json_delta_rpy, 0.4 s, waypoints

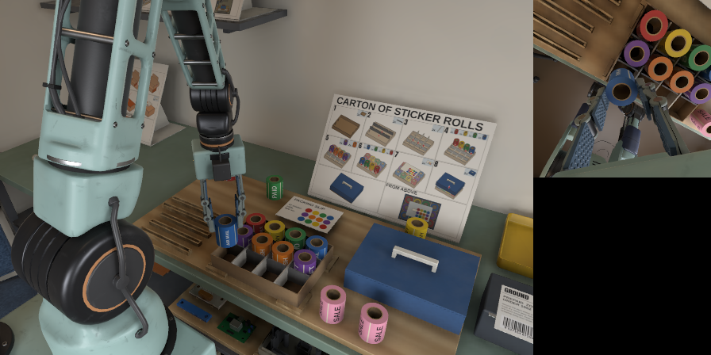R 375 117 150, 0 0 -100, 73 -68 0, 46. Base. Camera -111 -341 664, 69 49 -53, 57 -82 -3

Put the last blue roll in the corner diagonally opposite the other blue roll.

{"arm": {"position": {"x": 0.2, "y": -0.5, "z": -16.8}, "rotation": {"roll": -0.1, "pitch": -0.1, "yaw": 0.0}, "grip": 0.25}, "base": {"forward": 0.0, "left": -0.2, "turn_left": 0.0}}
